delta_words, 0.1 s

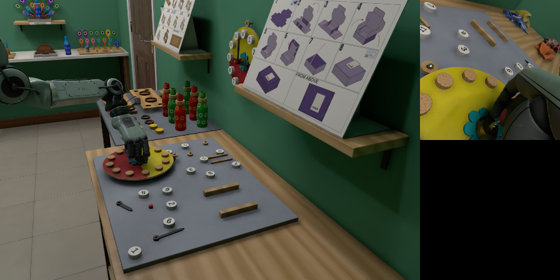R -249 563 1057, 0 100 0, 65 0 -76, 16, tips 22 32 129, 23 81 131, 8 53 89, -13 48 78. Base. Camera 610, 1 42 91, 100 -2 0

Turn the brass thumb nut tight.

R down 1 tipaway 0 close 1t500500500i500498500m500500500r500500501
